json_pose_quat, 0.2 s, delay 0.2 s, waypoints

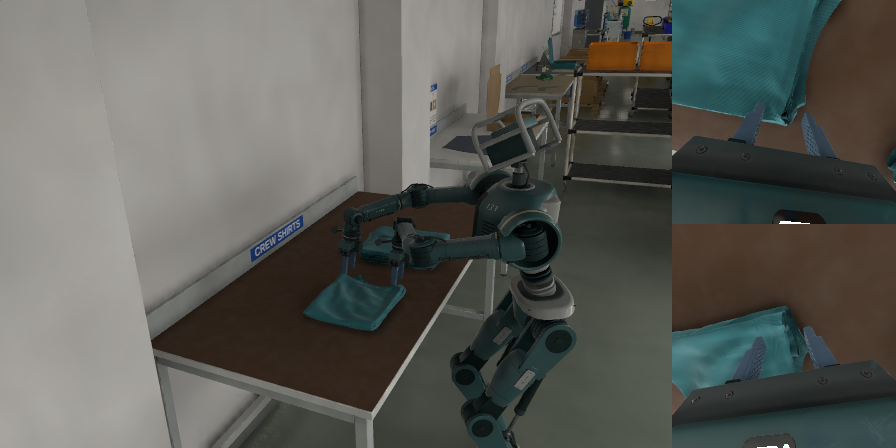R 585 -244 861, 13 6 -99, -43 -90 -11, 54. L 406 -148 857, 13 6 -99, -42 -90 -11, 53. Base. Camera 546 1745 1829, 4 -93 -37, -100 -2 -5
{"right": {"position": [0.585, -0.244, 0.861], "rotation": [0.045, -0.972, 0.223, -0.055], "gripper": 0.054}, "left": {"position": [0.406, -0.148, 0.857], "rotation": [0.042, -0.973, 0.218, -0.055], "gripper": 0.053}, "base": [0.000, 0.000, 0.000]}

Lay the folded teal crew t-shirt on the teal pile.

{"right": {"position": [0.585, -0.244, 0.849], "rotation": [0.039, -0.973, 0.223, -0.054]}, "left": {"position": [0.406, -0.148, 0.845], "rotation": [0.038, -0.974, 0.217, -0.053]}}
